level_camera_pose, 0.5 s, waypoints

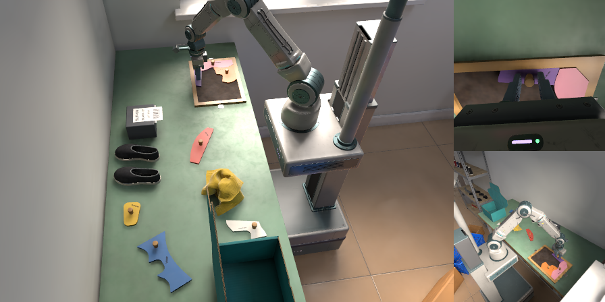R -117 1107 1384, 0 100 0, -18 0 98, 29. Base. Camera 1936, 1 77 64, 100 -1 0
R471777596500600500482500598029 B500500500

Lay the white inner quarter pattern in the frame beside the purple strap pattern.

R471764593500600500483500599029
